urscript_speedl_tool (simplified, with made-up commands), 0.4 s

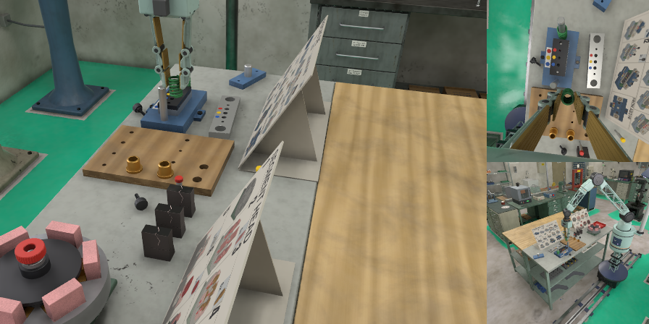R -159 498 1114, 1 100 0, 97 -1 -23, 33. Base. Camera 1515, 1 56 83, 100 -2 0

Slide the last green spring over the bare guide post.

speedl(in_tool([0.042, -0.093, -0.045, -0.01, 0.00, 0.00]), a=5)
rq_move(222)
set_base([0.000, 0.000, 0.000])
